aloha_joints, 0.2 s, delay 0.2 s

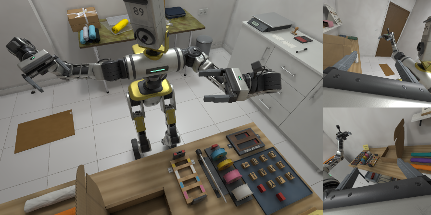R joints 117 127 -58 110 -35 88 -21, 198 -431 428, 77 56 -29, 55 -82 -13, 110. L joints 78 24 -25 76 -47 87 -38, 438 66 476, -30 -95 -7, -95 30 2, 110. Torso joints 364. Base. Camera 805 -203 854, -63 21 -75, 30 95 1
[1.353, 0.422, -0.444, 1.334, -0.828, 1.525, -0.659, 1.00, 2.050, 2.224, -1.010, 1.921, -0.608, 1.533, -0.362, 1.00, 0.364, 0.000, 0.000, 0.000]

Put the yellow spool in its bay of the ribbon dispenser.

[1.352, 0.424, -0.444, 1.336, -0.828, 1.524, -0.659, 1.00, 2.050, 2.223, -1.012, 1.920, -0.608, 1.532, -0.364, 1.00, 0.364, 0.033, -0.002, -0.134]
